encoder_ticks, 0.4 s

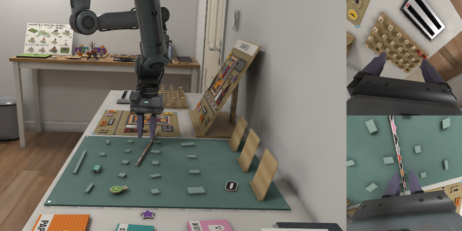R joints -31 53 -41 111 -18 -52 26, 88 -279 851, 0 0 -100, -78 63 0, 27. L joints 0 0 2 101 0 -101 -2, 430 259 993, 0 0 -100, 0 100 0, 94. Torso joints 738. Base. Camera -387 -1173 1214, 52 81 -29, 85 -53 4
1700,2656,1578,3315,1848,1462,2341,27,2046,2047,2071,3202,2046,896,2027,94,738,0,0,2048

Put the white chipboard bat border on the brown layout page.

1695,2655,1585,3306,1849,1470,2357,27,2046,2048,2070,3202,2047,896,2027,94,738,0,0,2048
